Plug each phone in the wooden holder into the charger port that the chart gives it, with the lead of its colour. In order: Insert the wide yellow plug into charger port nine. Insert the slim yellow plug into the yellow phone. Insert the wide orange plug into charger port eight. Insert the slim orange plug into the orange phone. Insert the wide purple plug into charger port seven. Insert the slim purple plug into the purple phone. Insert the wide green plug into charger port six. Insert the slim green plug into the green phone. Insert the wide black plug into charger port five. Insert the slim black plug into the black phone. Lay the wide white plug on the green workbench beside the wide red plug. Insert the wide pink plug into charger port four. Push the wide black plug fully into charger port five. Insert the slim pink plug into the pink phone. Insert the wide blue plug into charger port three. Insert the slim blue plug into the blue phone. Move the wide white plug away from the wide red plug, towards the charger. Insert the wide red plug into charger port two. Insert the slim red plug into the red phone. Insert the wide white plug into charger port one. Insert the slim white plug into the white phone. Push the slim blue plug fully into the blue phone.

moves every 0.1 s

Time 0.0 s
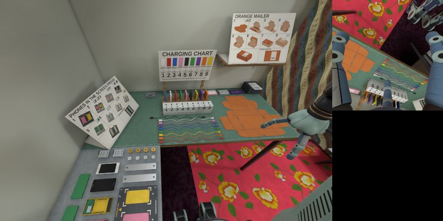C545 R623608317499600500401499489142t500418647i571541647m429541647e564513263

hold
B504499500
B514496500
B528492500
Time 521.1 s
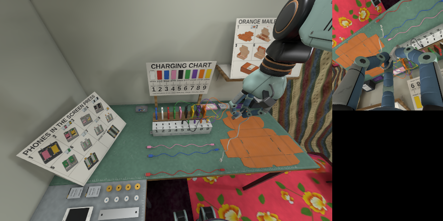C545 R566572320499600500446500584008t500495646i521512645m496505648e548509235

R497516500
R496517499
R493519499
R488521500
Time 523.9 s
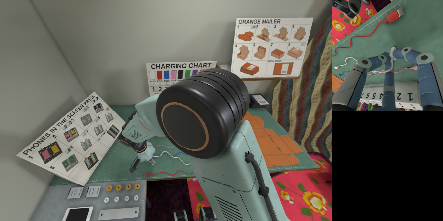C545 R484658316526597501448513584004t500497647i517510644m497507649e513531283

hold
hold
hold
hold
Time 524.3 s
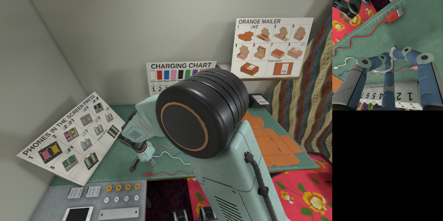C545 R483658317526597501448513585004t500497647i518510644m497507649e513531283

hold
hold
hold
hold
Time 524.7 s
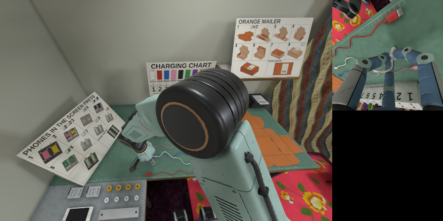C545 R483658317526597501448513585004t500497647i518510644m497507649e513531283

hold
hold
hold
hold
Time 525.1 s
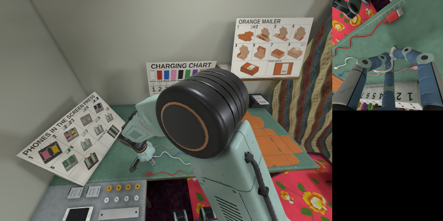C545 R484658317526597501448513585004t500497647i518510644m497507649e513531283

hold
R500495500
R500491500500500501500
R499495499500501505500
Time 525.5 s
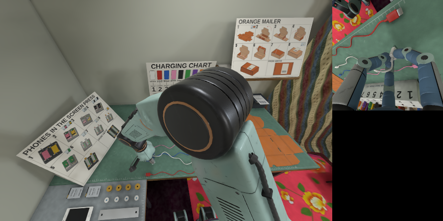C545 R483656316525597501448512585004t500497647i518510644m497507649e514530282

R498503498500501510500
R497508496499502517500
R497509496499503522500i493496497m518484486
R498510497499503523500t500514492i491495496m520483484
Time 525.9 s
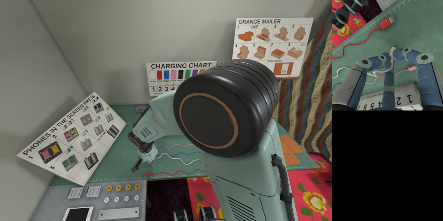C545 R482658315507600500449503586004t500497647i518510644m497507649e521527281

R499510498499503523500t500516490i488493494m522482481
R500508499499503520500
R501507500499502516500
R501507500499502514500m522482482
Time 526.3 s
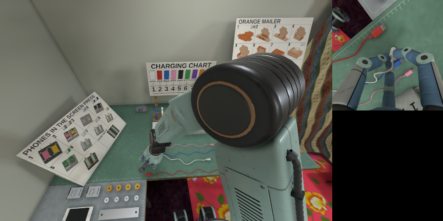C545 R480662314476597499454489588004t500498646i518510644m498507649e526526284

R501507500499502514500t500515491i489494495m521482483
R501507500498502515500t500514492i491495496m519483485
R501508501499502514500t500511494i494497498m516485488
R500511502500501509500i494497497m517485487
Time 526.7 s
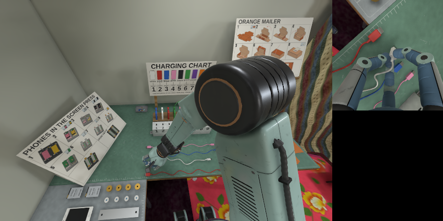C545 R480665314454589498461481590004t500497646i518510644m498507649e529529290

R500511501
R500506501
R500502500
hold
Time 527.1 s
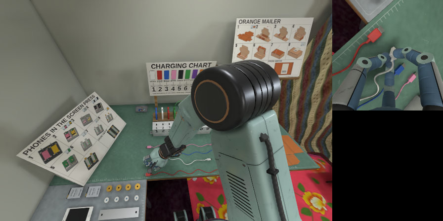C545 R480668314452588499461480590004t500497647i518510644m498507649e528531293

hold
Rt500503497i503502499m506491494
Rt500495500i504502499m493498501
Ri504502499
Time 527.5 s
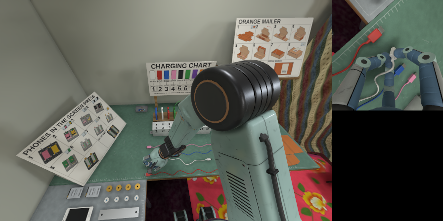C545 R480668314452588499461480590007t500495646i520511643m496507649e528531293

Rt500495499i504502498m494499500
Rt500495499i507505501m495501500
Rt500494500i507505503m496502500
Rt500494501i504503502m496502500
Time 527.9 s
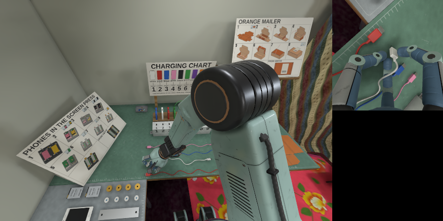C545 R480668314452588499461480590020t500488646i527515644m489506649e528531293

Ri502501502m496502500
Ri501501502m496502500
Rm497502499
Rm499501499
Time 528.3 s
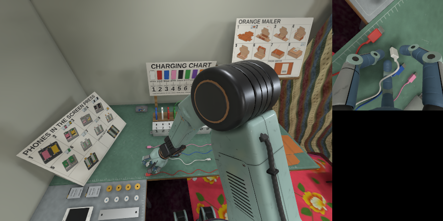C545 R480668314452588499461480590028t500485647i529517646m485508649e528531293

Rm501500498
R499500500m502499498
R495498500m501499499
R492496499
